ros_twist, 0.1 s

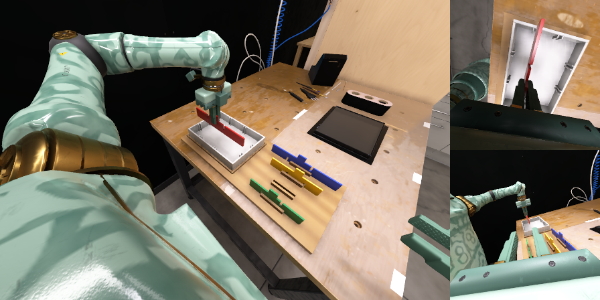R 378 -101 227, 11 99 1, 99 -11 -1, 30. L 422 397 140, 0 1 -100, 100 1 0, 4. Base. Head 46 48. Camera 139 57 468, 47 48 -74, 72 -70 0

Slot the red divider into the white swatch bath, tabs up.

right_twist: {linear: {x: 0.000, y: 0.000, z: 0.000}, angular: {x: 0.00, y: 0.00, z: 0.00}}
right_gripper: {position: 0.030}
left_twist: {linear: {x: 0.003, y: 0.005, z: -0.047}, angular: {x: 0.10, y: 0.00, z: 0.00}}
left_gripper: {position: 0.000}
cmd_vel: {linear: {x: 0.000, y: 0.000}, angular: {z: 0.00}}
head: {pan: 0.00, tilt: 0.00}
